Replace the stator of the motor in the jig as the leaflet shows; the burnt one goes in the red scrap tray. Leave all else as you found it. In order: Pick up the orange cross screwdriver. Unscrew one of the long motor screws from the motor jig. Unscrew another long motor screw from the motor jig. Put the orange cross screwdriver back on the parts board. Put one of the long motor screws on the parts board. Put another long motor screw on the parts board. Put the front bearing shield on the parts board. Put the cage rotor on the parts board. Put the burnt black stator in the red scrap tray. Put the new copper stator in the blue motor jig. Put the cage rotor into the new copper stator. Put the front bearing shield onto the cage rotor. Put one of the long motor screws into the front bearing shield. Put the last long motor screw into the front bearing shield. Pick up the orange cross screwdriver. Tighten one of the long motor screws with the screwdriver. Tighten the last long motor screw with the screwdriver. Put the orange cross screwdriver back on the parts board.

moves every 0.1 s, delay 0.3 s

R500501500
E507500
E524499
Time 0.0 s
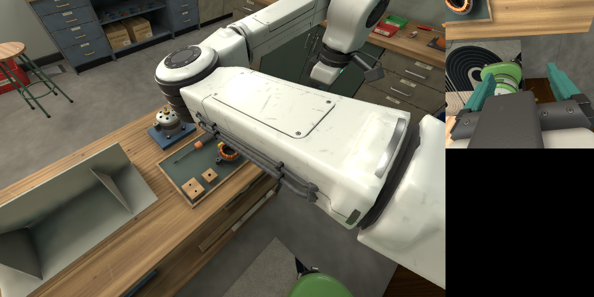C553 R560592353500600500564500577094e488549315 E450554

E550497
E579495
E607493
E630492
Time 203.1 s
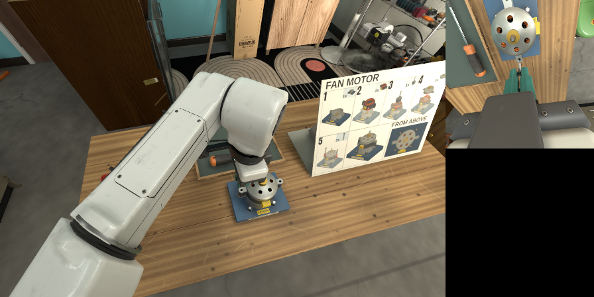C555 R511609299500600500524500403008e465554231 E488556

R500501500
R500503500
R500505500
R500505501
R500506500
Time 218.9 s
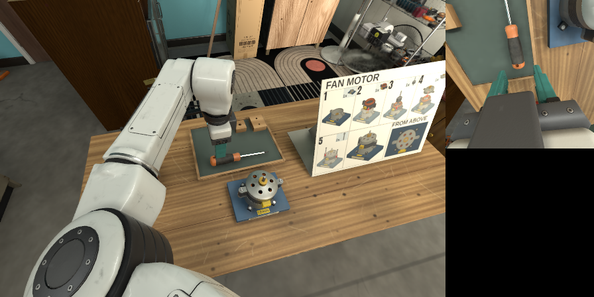C555 R496621331500600500523500403048e473557252 E488556

R500500500
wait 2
R501510502
R502520503
R502527503500501500500
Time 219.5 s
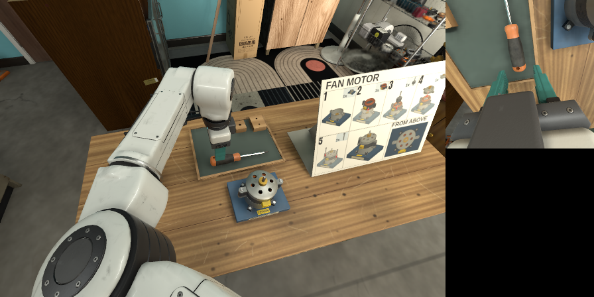C555 R496623331500600500524500403048e473557252 E488556

R501528501
R500528500
R500525500
R500518500
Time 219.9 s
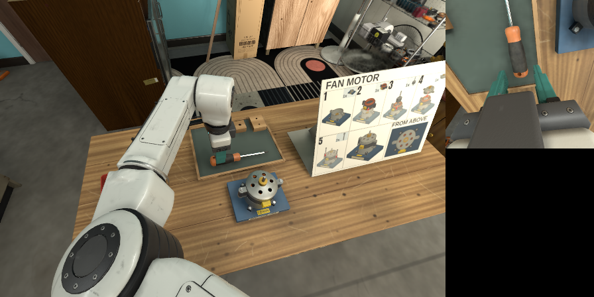C555 R496632332500600500523500403048e476562253 E488556

R501511499
R500505500
hold
hold
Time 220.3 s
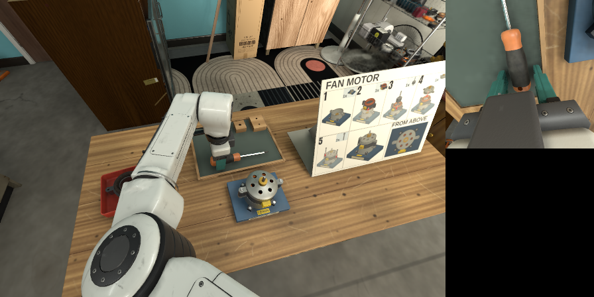C555 R496641332500600500523500403048e478566253 E488556

R500499500500500500460
R500499499500500500460
R500499499500500500460
hold
hold
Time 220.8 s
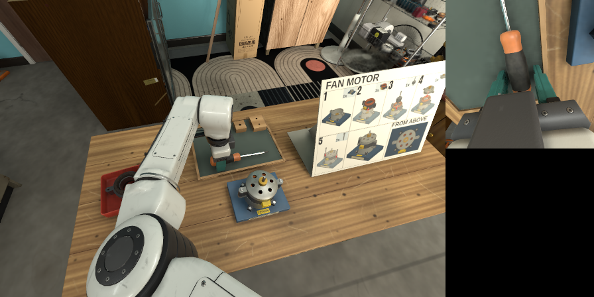C555 R496642332500600500523500403048e478567253 E488556

R500500500500500500461
hold
hold
hold
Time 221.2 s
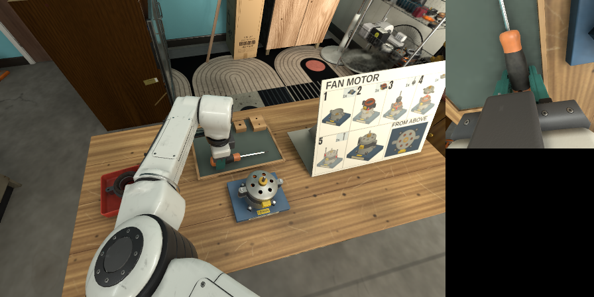C555 R496642332500600500523500403033e478567253 E488556

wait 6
R500501501
hold
hold
R500485500e495490500
R500469500
R501453500500498499500
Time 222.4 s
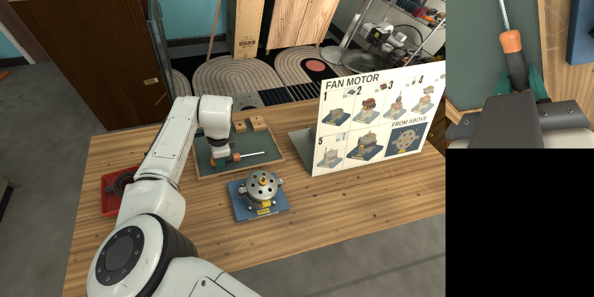C555 R496642332500600500523500403032e478567253 E488556

R505449499500495498500
R512454498500489497500
R519466496500481495500e496491499
R527477495499473492500
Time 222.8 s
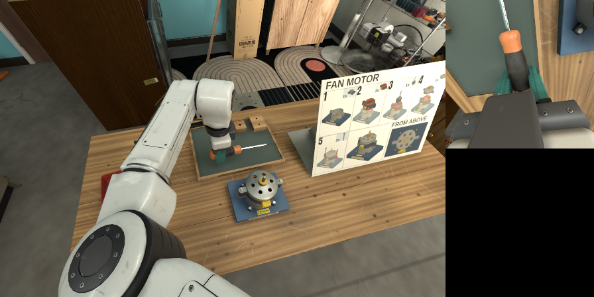C555 R496628332501600500525500403032e475561253 E488556

R533484494499467491500
R536492494498465490500
R537496494497464489500e506519495
R537497494496464488500e507520495
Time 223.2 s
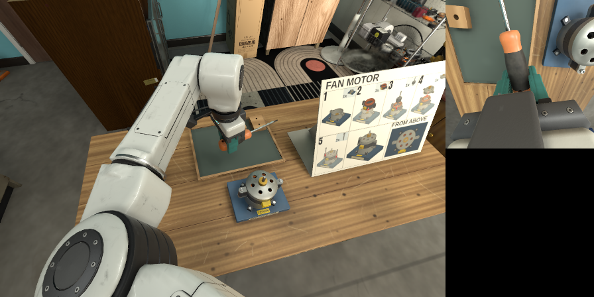C555 R505615331508600502553497415032e473558252 E488556

R537497494495464489500e508521495
R536497493493465488500e509522496
R536497493492465488500e510522496
R536497494491465488500e512522496
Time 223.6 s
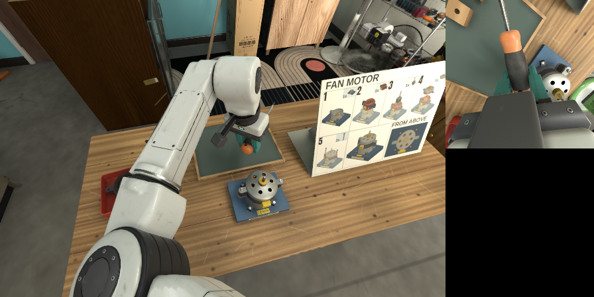C555 R521613328522597505587483453032e476565250 E488556

R537497494490466488500e514523497
R537496494489466487500e514523497
R537497493487467487500e515523496
R536496494486467486500e516523496
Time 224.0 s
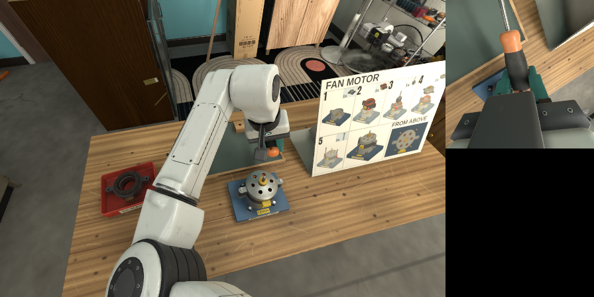C555 R536612326534594508594465504032e480574248 E488556

R536496494485468486500
R536496494484468486500
R536496493483469486500
R536496493483470486500
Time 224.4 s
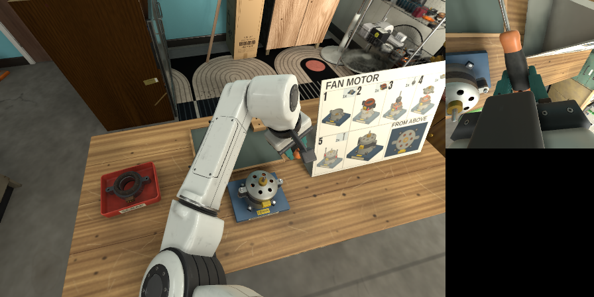C555 R553610323549586511567454558032e488586247 E488556

R536497494481471486500e522521495
R536496494480472486500e522520495
R535496494479472486500e524520494
R532497493480474486500e525521491
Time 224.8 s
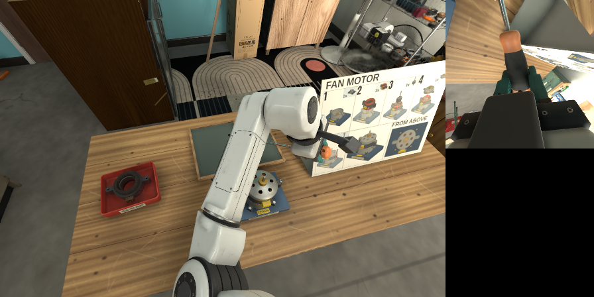C555 R566609320559580514531462587032e495594245 E488556

R527501493481477487500
R512510494486484490500
R495517494492491495500
R482512494496497503500
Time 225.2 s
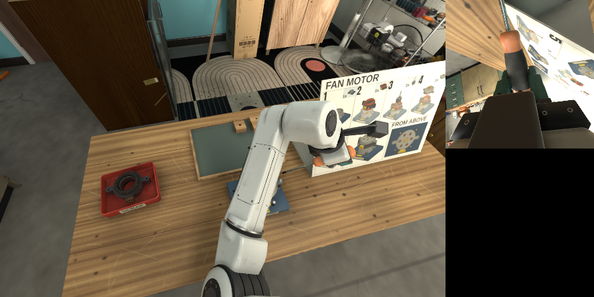C555 R580608318569571516489488599032e505602243 E488556

R477501494497499510500
R476493494496500514500
R476489494496500516500
R475487494495500518500e470470525
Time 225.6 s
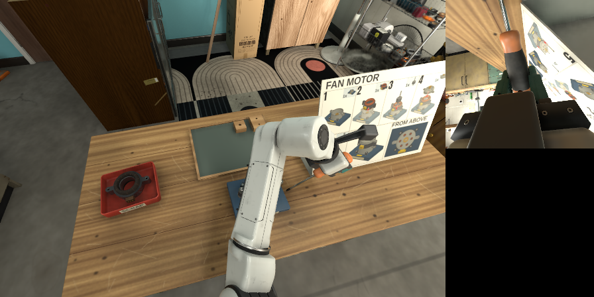C555 R578613315569571517477499597032e511608236 E488556

R475487494495501519500
R472488494495500521500e471463527
R472489494496500522500e467453528
R471491493495500522500e464445527
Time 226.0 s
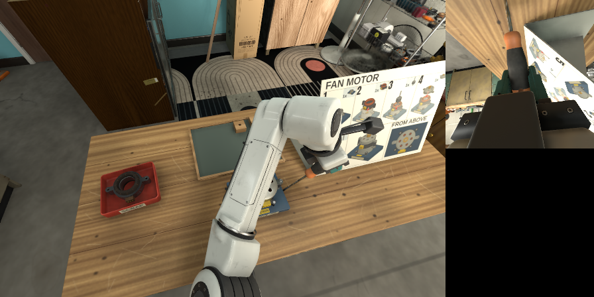C555 R568609313553584512477500597032e501600242 E488556

R470493493495500521500e468441525
R466495493495500522500e474442523
R470497493495501521500e482447522
R476498495496500518500e489458518
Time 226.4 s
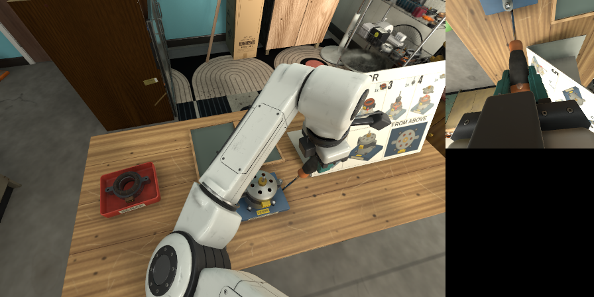C555 R557605310528596507477500597031e488582252 E488556

R483498496497500513500e495470514
R491499497498500507500e499483509
R496498499e499490506
R500488500499503504500e498476512
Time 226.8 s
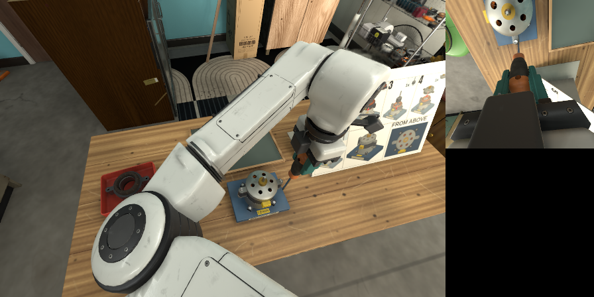C555 R547603308504600501477500597032e479561260 E488556

R503477500499508504500e498466517
R503474500499519503500e499468515
R502476500499530501500e499473510
R501476500500540500500e495464505
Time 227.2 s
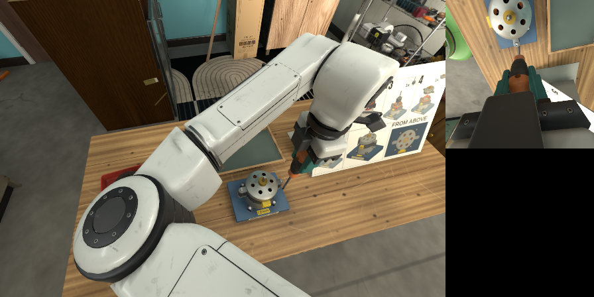C555 R546600308502600501480499598031e478557261 E488556

R500475500500545499500e496466503
R500474500500548499500e499480502
R499475500500548500500e499490501
R495478500500547500500e500497500
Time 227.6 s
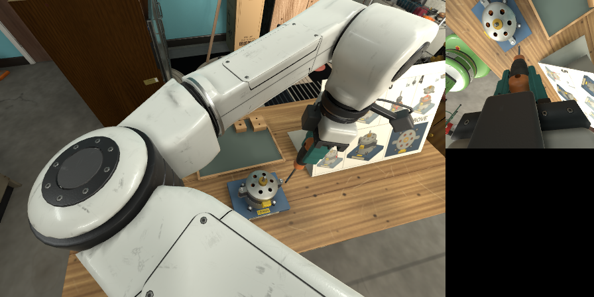C555 R547588308500600500534500594031e476539266 E488556

R490481501500545500500e499501497
R486487503500537500500e497505494
R484492503500528500500
R488496502500518500500
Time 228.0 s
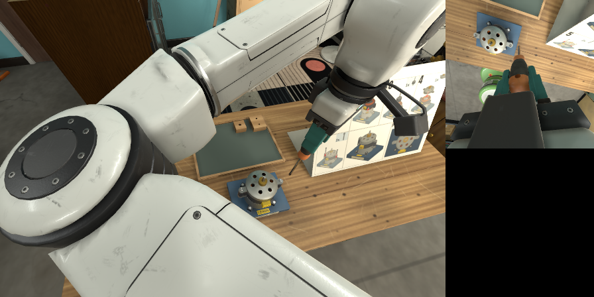C555 R546580308500600500581500558031e476536266 E488556

R493498501500510501500
R497499501500504501500
hold
hold
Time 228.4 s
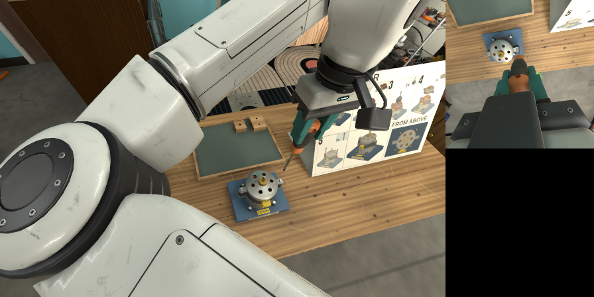C555 R540577309500600500597500524031e474537263 E488556

R500500499500500500500
hold
R500500499500495500500
R500500499500486500500
R500500498500474499500
R501500497500463499500
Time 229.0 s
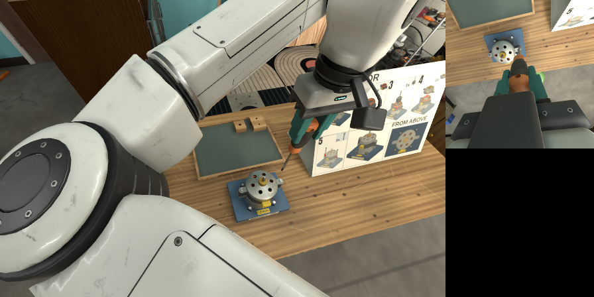C555 R539577309500600500597500524031e474537263 E488556

R501501496500454499500e500502498
R500501496499449499500e499500497
R499501496499448499500e496494495
R500502496499451499500e496495495
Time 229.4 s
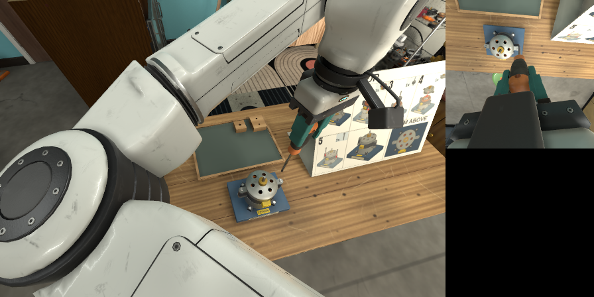C555 R539577309501600500583499555031e474539262 E488556

R500502497500459499500
R500501498500469499500
R500503498499477500500
R501505498499483500500
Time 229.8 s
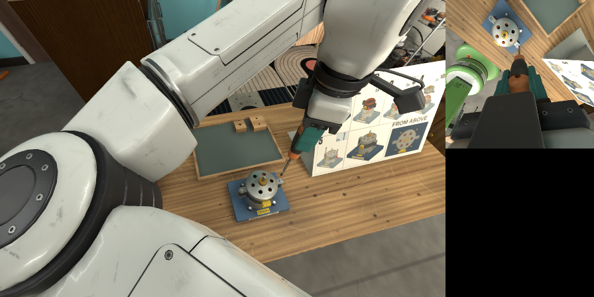C555 R540578307502600500518500598031e473538260 E488556

R501507499500489500500e499502498
R500508500e498497497
R500506500500499500500e498495498
R500503500
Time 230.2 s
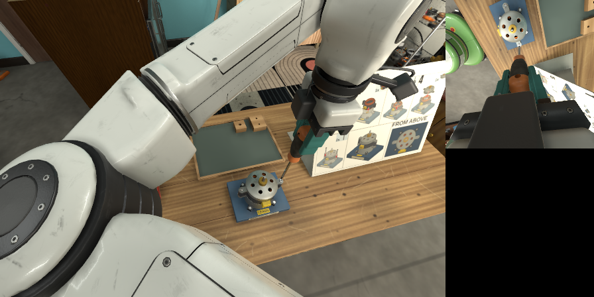C555 R540580306503600500487500599031e472539259 E488556

hold
hold
R500503499500522500500
R500503499500545500500
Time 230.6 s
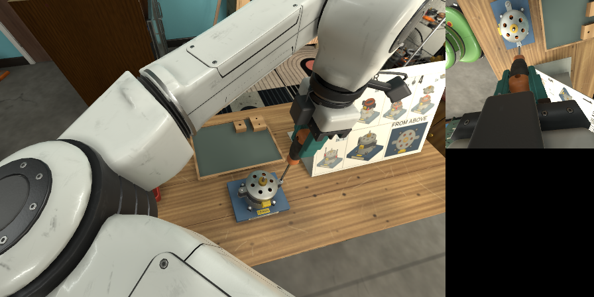C555 R540581306503600500484500599031e472538259 E488556

R500503498500555500500e501500501
R499503498500556500500e502505501
R499503498500557500500
R499502499500557500500
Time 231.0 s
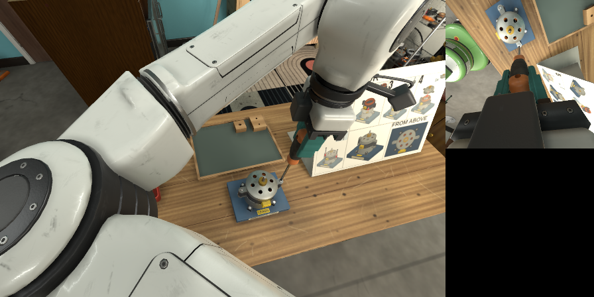C555 R540581306502600499524500597031e472538259 E488556

R499502500500556500500e501497502
R499502500500556500500
R499502500500556500500
R499502500500557500500
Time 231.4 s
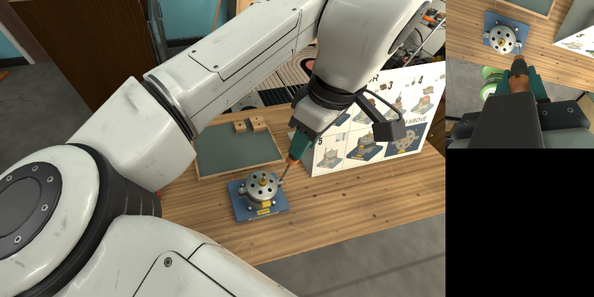C555 R539582305501600498587500550031e472539260 E488556

R499502500500557500500
R499502500501556500500
R499502501500556500500
R499502501500556500500
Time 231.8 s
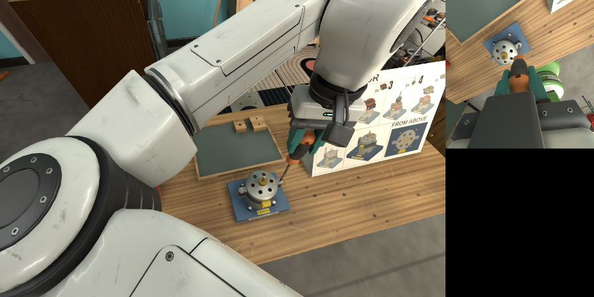C555 R539582305499600497598500482031e473538260 E488556

R499502501500556500500
R500502501500557500500
R500502502500557500500
R500502502500556500500
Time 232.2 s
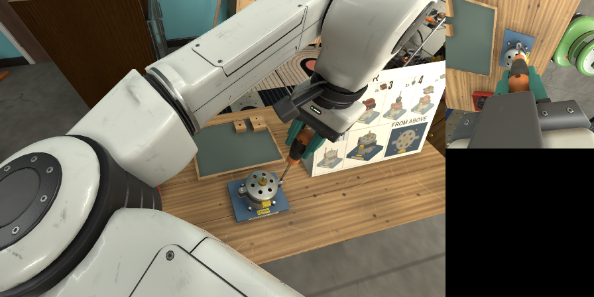C555 R538582306498600499556500417031e473538260 E488556

R500502501500556500500
R501502501500556500500
R501502501500556500500
R502502501500556500500
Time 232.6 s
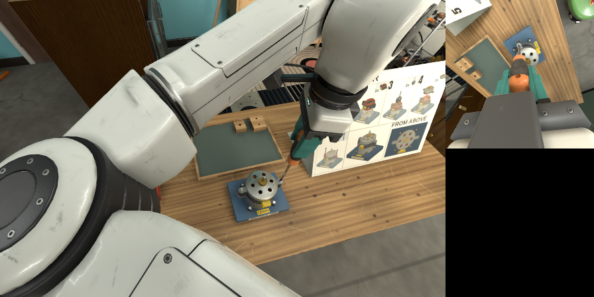C555 R538582306498600501469500405031e472538260 E488556

R502502501500557500500
R502502501500557500500
R501502500500556500500
R501501500500552500500
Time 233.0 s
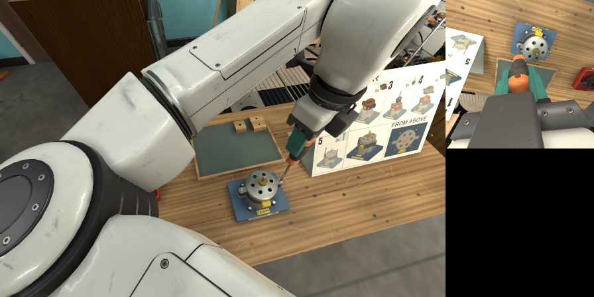C555 R538582307499600503415500447031e472538259 E488556

R501498500500534500500
R500495500500510500500
R500495500500479500500
R499497500500455500500
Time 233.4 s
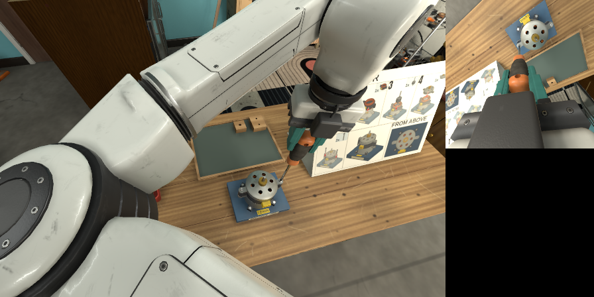C555 R539582307501600502404500529031e472539259 E488556

R499499500500444500500e500500501
R499499499500441500500
R499500499500441500500
R499500499500441500500
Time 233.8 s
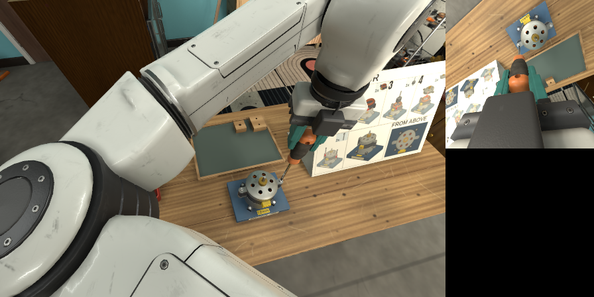C555 R539580307500600503400500502031e472539259 E488556

R499500499500441500500e500498501
R499499499500441500500e500492501
R499499498500441500500e499493500
R500500498500441500500
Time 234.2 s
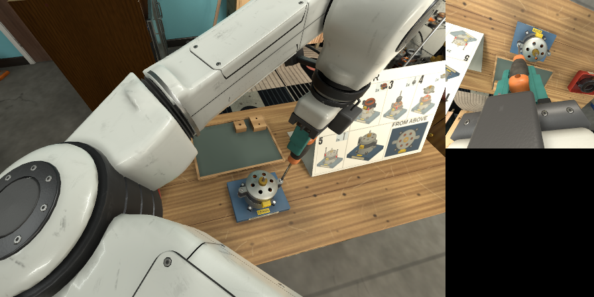C555 R538580307499600502432501426031e473540260 E488556

R501500498499441500500
R501499499499440500500e500502501
R501499498500440500500
R501499498500441500500e499497499
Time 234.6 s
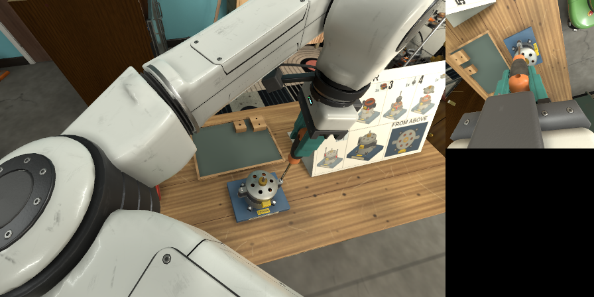C555 R538580306497600500522501402031e473538260 E488556

R501500499500441500500e499495499
R501500500500441500500
R502499500500441500500e499501499
R502499500500441500500
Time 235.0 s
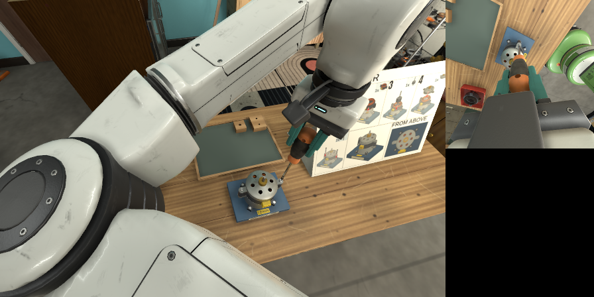C555 R538580305499600498588500453031e473538260 E488556

R502499500500441500500
R502500500500441500500e500504499
R501500501500440500500e500499499
R501500501500444500500e497493497
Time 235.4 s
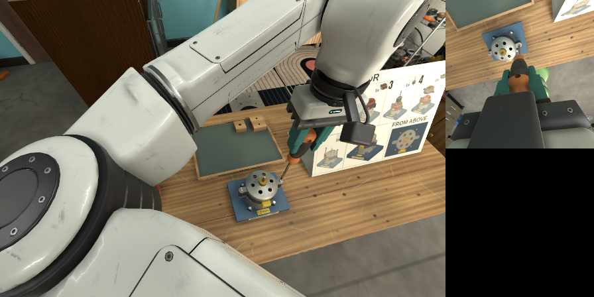C555 R539580305500600497597500525031e473538260 E488556

R500503500500465500500
R500505500500487500500
R500504500
R500502500
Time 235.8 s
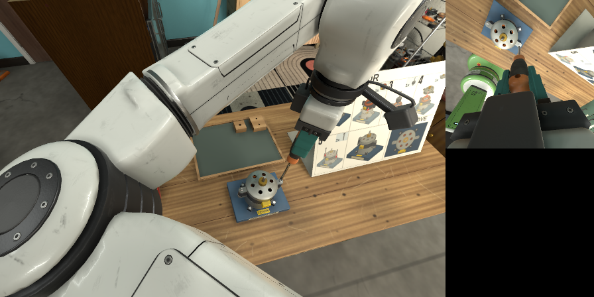C555 R539581306502600499539501592031e472538259 E488556

hold
hold
R500502499500523500500
R500502498500547500500e499497500
R499502498500559500500
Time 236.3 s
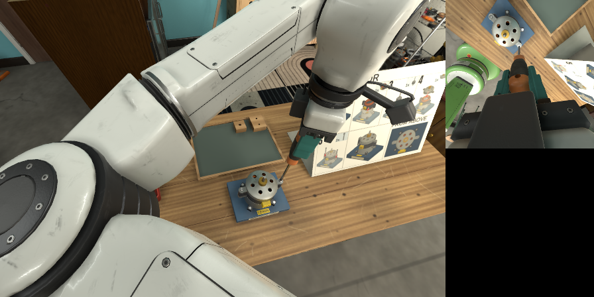C555 R539582306502600499535500594031e472539259 E488556

R499502499500560500500
R498502499500560500500
R498503500500561500500
R498503500500561500500
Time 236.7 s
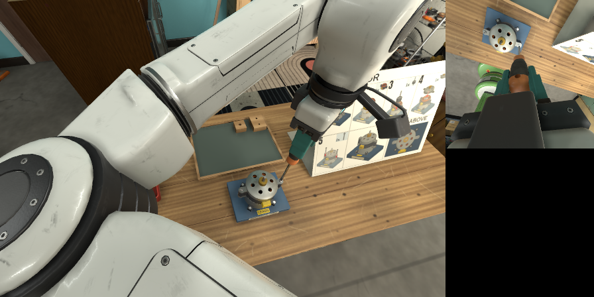C555 R539581305502600498577500564031e472537260 E488556

R499503500500560500500
R499503501501560500500
R499503501500561500500
R499503502500561500500
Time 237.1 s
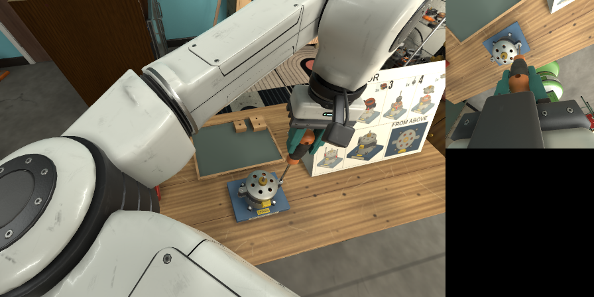C555 R538582305500600497599500483031e472538260 E488556

R500503502500560500500
R500503502501560500500
R500503501501560500500
R500503502500560500500
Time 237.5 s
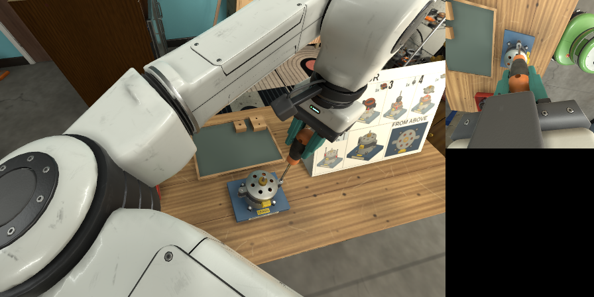C555 R538582306498600499542500409031e473538260 E488556

R501503502500561500500
R501503502500561500500
R502503501500560500500
R502503501500560500500
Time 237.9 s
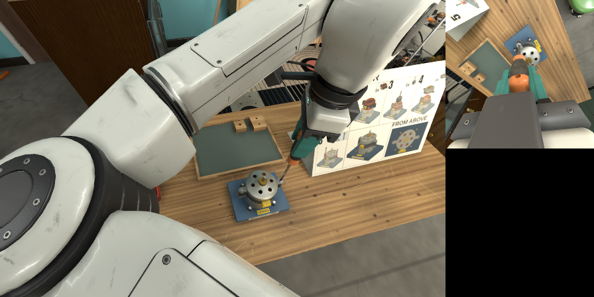C555 R538582306498600501470500405031e472538260 E488556

R502503500500560500500
R502503500500560499500e500499498
R502502500500557500500
R501499500500537500500
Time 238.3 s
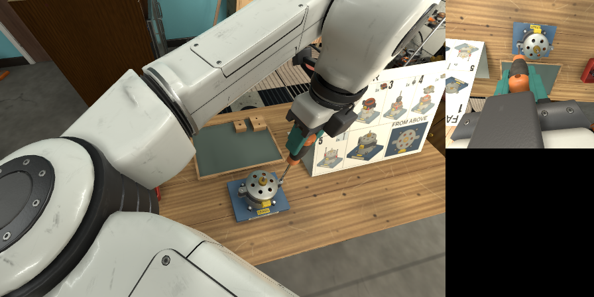C555 R538582307499600502408500461031e472538260 E488556

R500496500500511500500e501507501
R499496500500479500500e501508501
R499498500500455500500e502505502
R499499500500444500500e499498500
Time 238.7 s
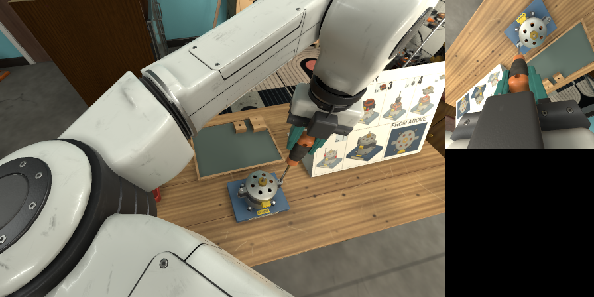C555 R539582307501600502406500533031e472538259 E488556

R498500500500441500500e499493500
R498499499500441500500
R499499499500441500500e500499501
R499500498500441500500
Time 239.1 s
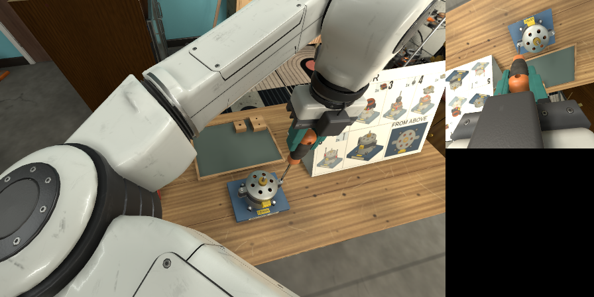C555 R539581307500600502404500471031e472538259 E488556

R499500498500441500500
R500499498500441500500e502503502
R501499498500441500500
R500500498499441500500e500494501
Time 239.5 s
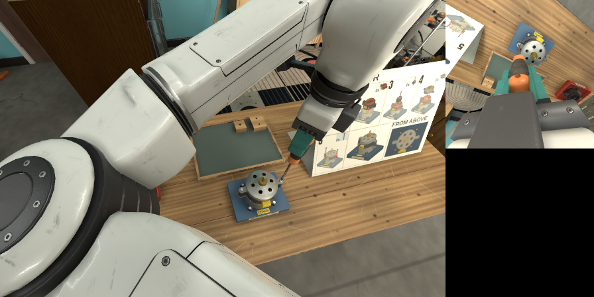C555 R538581306498600501459500409031e472539260 E488556

R500500498499441500500
R501499498500440500500e501496501
R502499499500440500500
R502500499500441500500
